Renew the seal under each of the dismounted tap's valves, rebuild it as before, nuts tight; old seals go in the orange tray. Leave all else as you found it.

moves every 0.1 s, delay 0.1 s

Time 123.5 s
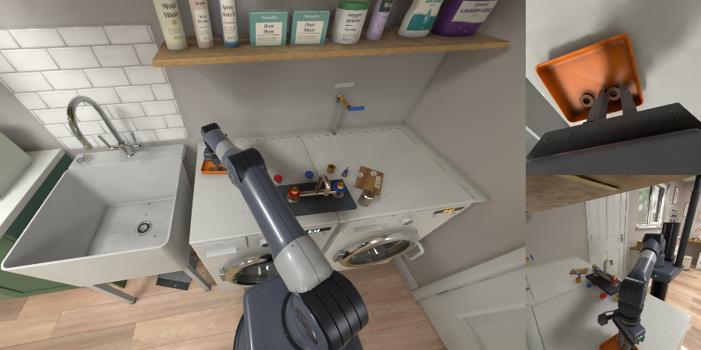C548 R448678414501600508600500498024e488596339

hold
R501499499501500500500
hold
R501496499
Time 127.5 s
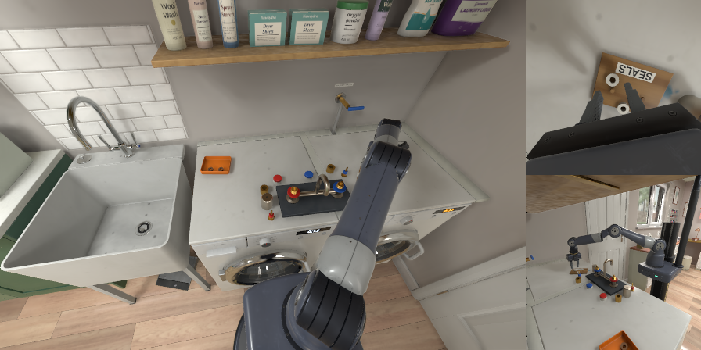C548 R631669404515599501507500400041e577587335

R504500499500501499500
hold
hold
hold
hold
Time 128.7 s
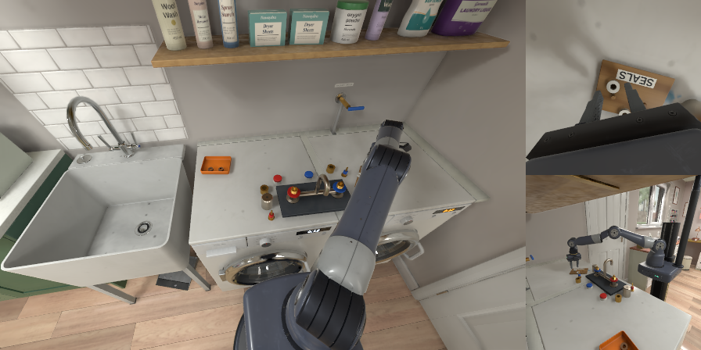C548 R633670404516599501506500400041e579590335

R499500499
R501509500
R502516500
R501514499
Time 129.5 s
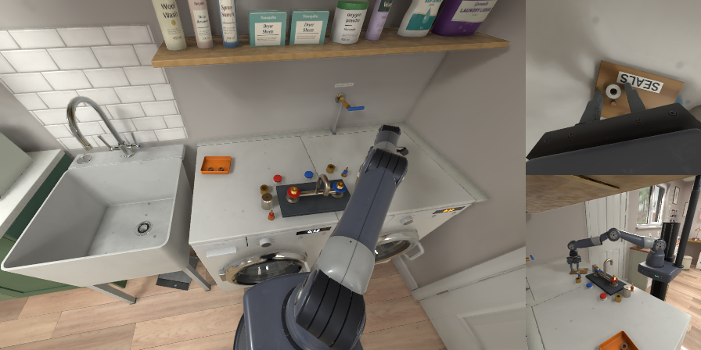C548 R633676405516599501506500400041e579594336

hold
hold
hold
hold
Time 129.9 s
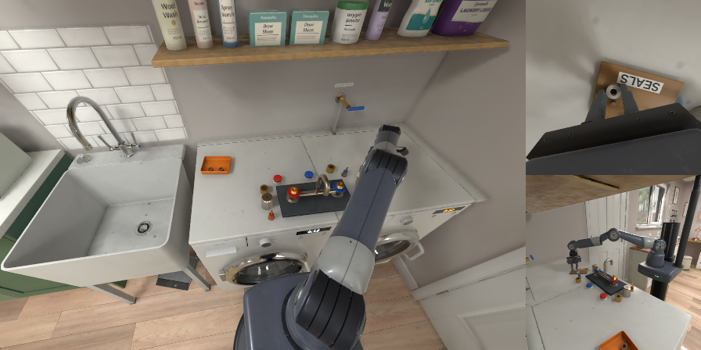C548 R633676405516599501506500400025e579595336

hold
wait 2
R499486499
R497473498500498500500
R488468493500490500500
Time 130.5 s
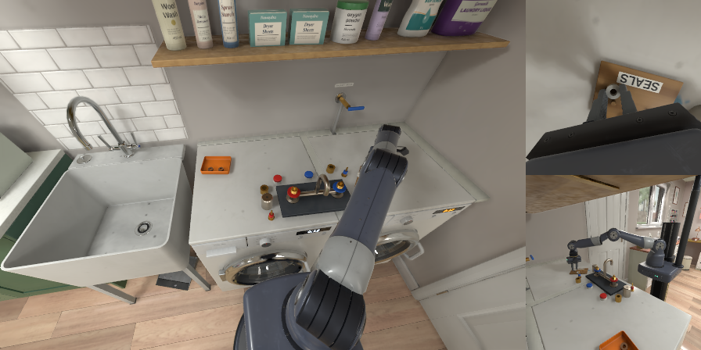C548 R633674405516599501506500400024e579594336

R478471486500480500500
R467476480500471500500
R459483476500464501500
R455486473500461501500
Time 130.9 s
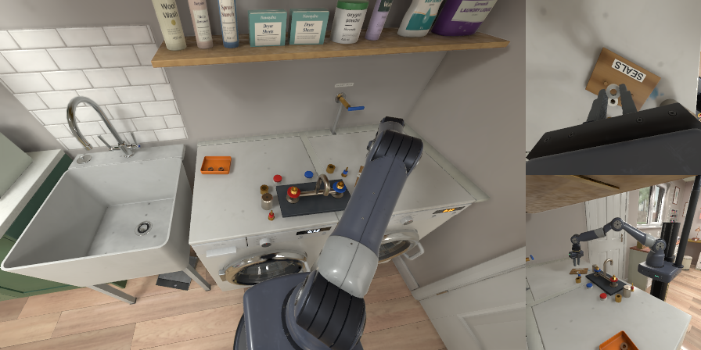C548 R625662400516599505533500405024e574573330

R454486472500460500500
R454486472499459500500
R453486472499458501500
R454486472499459501500
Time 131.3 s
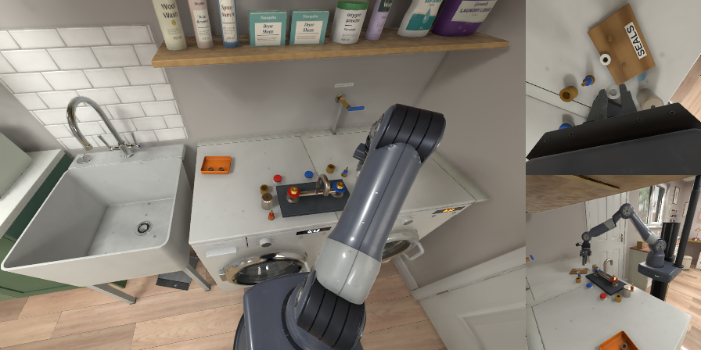C548 R605656389510599513581500441024e564552319

R454486472499459500500
R459490475500464500500
R466496479500471501500
R479502487499481501500
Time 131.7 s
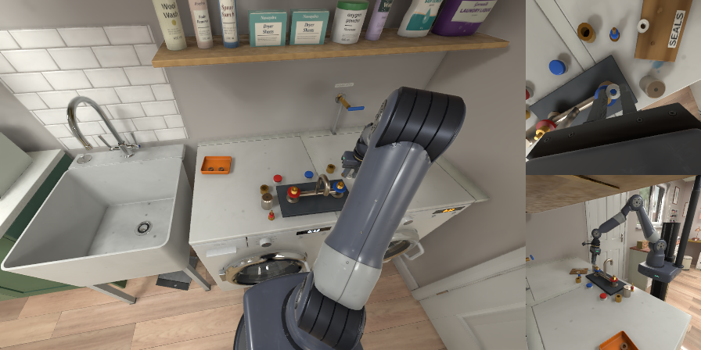C548 R586650378502599517600499495024e555540308

R492505494499492500500
R499504498
R500502499
hold
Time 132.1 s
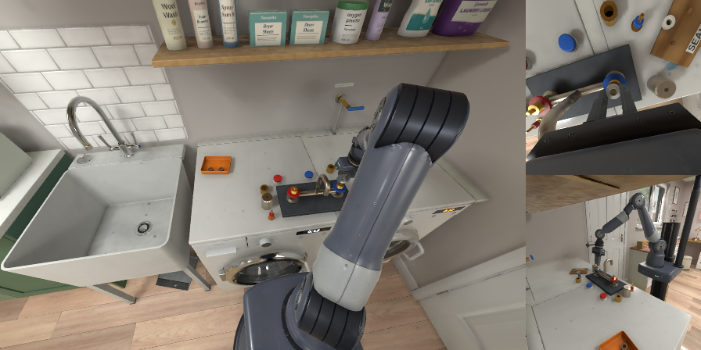C548 R580652374498599516599500513024e553539307

hold
R500499500
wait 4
R500500499
hold
hold
R501500500
R501502500
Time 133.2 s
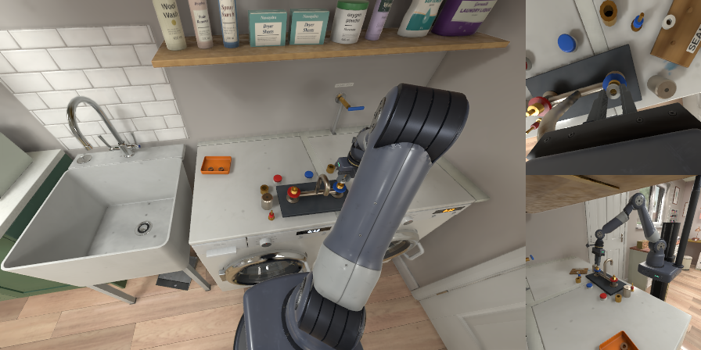C548 R580652374498599516599500513024e553539307

R500503499
R500504499
R500505500
R500505500
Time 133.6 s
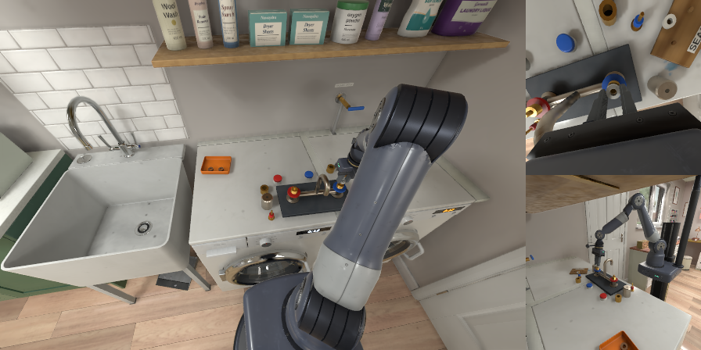C548 R581653374498599516599500513024e554539308

R500505500
R500507500
R500507500
R500507500
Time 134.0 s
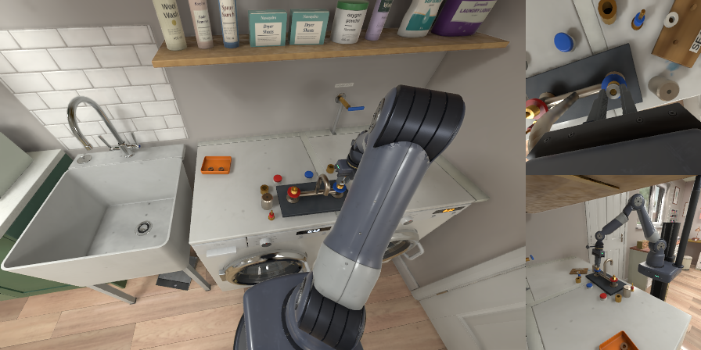C548 R581655374498599516599500513024e554540309

R500507500
R500507500
R500507500
R500508500
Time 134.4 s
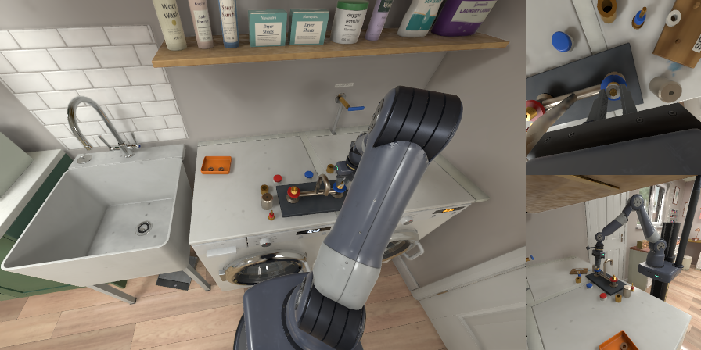C548 R581657374498599516599500513024e555541310

R500510500
R500513500
R500500501
R500500500
